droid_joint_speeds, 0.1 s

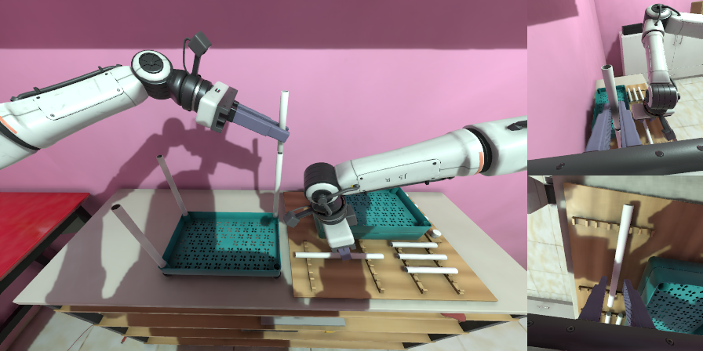R joints 106 27 -121 111 -88 88 -9, 395 -214 65, -1 -42 -91, 100 -2 0, 30. L joints 95 36 -80 86 139 -54 129, 511 -40 345, -1 -91 -42, -100 1 0, 13. Torso joints 299. Base. Head 0 40. Camera 155 0 519, 77 0 -64, 0 -100 0

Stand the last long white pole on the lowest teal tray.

[-0.15, -0.05, -0.08, -0.06, -0.14, -0.10, 0.05, 0.76, -0.04, 0.02, -0.01, 0.04, -0.02, 0.03, -0.01, 1.00, 0.000, 0.000, 0.000, 0.00, 0.00, 0.00]
